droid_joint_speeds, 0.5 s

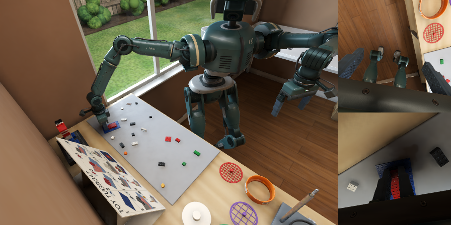R joints 42 111 -110 72 143 -41 10, 50 -722 27, 0 -1 -100, -98 -22 0, 15. L joints 109 14 -93 80 -72 95 -114, 475 23 310, 0 0 -100, 0 -100 0, 110. Torso joints 370. Base. Camera 851 -540 797, -71 18 -68, 28 96 -4

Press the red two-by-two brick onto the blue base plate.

[-0.05, 0.09, 0.10, 0.08, -0.07, -0.01, 0.05, 0.73, 0.00, 0.02, 0.00, 0.02, 0.00, 0.00, 0.00, 0.00, 0.000, 0.000, 0.000, 0.000]
